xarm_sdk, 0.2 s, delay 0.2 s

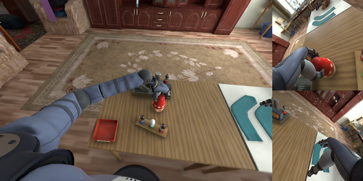R 463 -405 294, 0 0 -100, 100 0 0, 96, tips 15 -12 123, 21 106 124, 4 106 125, -13 107 122, -28 104 102. L 558 0 117, 1 -1 -100, -51 86 -2, 49, tips 15 -14 124, 24 -77 125, 6 -78 125, -11 -43 56, -22 -41 51. Base. Head 17 50. Camera 124 22 682, 61 19 -77, 29 -96 0
right.set_servo_cartesian([462.5, -405.2, 293.6, -180.0, 0.0, 90.0])
right.set_gripper_position(850)
right.move_thumb(14.9, -12.0, 123.1)
right.move_index(21.1, 105.6, 124.2)
right.move_middle(3.9, 106.3, 125.3)
right.move_ring(-12.5, 106.7, 121.6)
right.move_little(-28.2, 104.4, 102.2)
left.set_servo_cartesian([558.4, -0.3, 117.2, -179.0, 0.0, -149.3])
left.set_gripper_position(435)
left.move_thumb(14.7, -13.7, 124.3)
left.move_index(23.6, -77.4, 125.5)
left.move_middle(5.9, -78.1, 125.1)
left.move_ring(-10.5, -43.3, 55.7)
left.move_little(-22.0, -41.4, 51.2)
base.move(0.0, 0.0, 0.0)
head.move(17.0, 50.0)

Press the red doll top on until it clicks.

right.set_servo_cartesian([462.5, -405.3, 293.6, -180.0, 0.0, 90.0])
left.set_servo_cartesian([557.9, -0.4, 108.8, -179.1, 0.0, -149.3])
left.set_gripper_position(302)
left.move_thumb(16.5, -40.9, 118.9)
left.move_index(22.4, -63.6, 123.1)
left.move_middle(5.9, -64.9, 121.8)
left.move_ring(-10.3, -42.8, 55.8)
left.move_little(-21.2, -40.5, 52.0)
base.move(0.2, 0.0, 0.0)
